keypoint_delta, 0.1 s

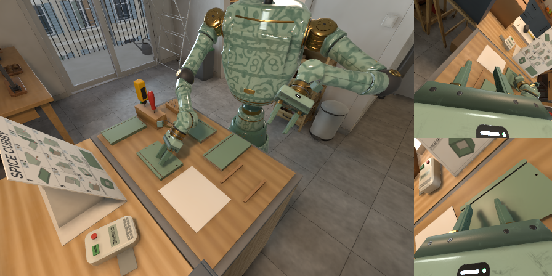R -206 656 568, -58 67 -46, -40 26 88, 50. L 230 416 502, -53 61 -59, -85 -34 41, 50. Base. Camera 704, 0 68 73, 100 1 0

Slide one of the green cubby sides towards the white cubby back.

R503486503502499500505499491 L495534497499499501499499500 B500500500
